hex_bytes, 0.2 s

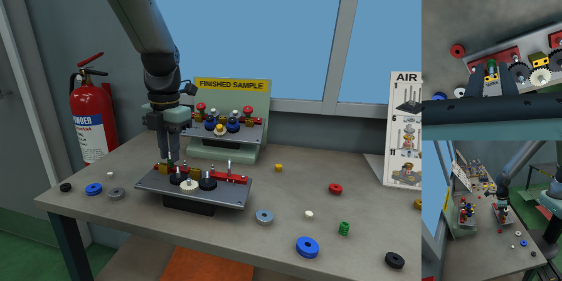R -102 252 506, 1 100 0, 84 -1 -54, 22. Base. Camera 345, 0 39 92, 100 1 0

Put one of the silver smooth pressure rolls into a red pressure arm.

7EF7F36B5800800800CC3800800800
